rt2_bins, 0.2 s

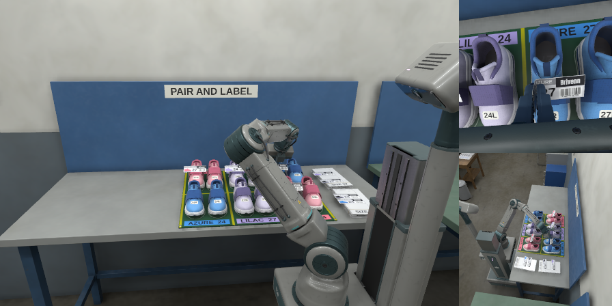R 83 -541 92, 7 -51 -86, -100 -2 -7, 4. Base. Camera 402 646 585, -9 -94 -34, -100 9 1

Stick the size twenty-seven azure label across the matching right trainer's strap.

0 129 128 127 128 128 128 239 128 128 128
